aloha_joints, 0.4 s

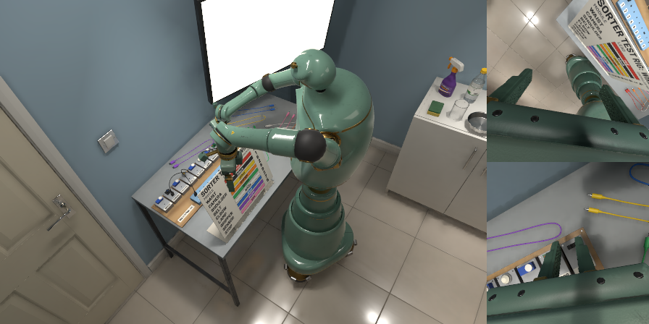R joints 48 39 -61 84 58 -100 122, 536 -339 126, 30 -37 -88, -76 -65 1, 24. L joints -9 145 20 113 164 -84 55, 378 287 500, 0 0 -100, 0 -100 0, 110. Torso joints 417. Base. Camera 222 1044 1487, 9 -64 -77, -100 -3 -10
[-0.163, 2.524, 0.345, 1.980, 2.861, -1.458, 0.959, 1.00, 0.835, 0.676, -1.069, 1.460, 1.020, -1.748, 2.126, 0.22, 0.417, 0.000, 0.000, 0.000]

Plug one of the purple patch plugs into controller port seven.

[-0.162, 2.524, 0.345, 1.981, 2.861, -1.457, 0.959, 1.00, 0.865, 0.536, -1.110, 1.026, 0.851, -1.357, 1.829, 0.22, 0.417, 0.000, 0.000, 0.000]
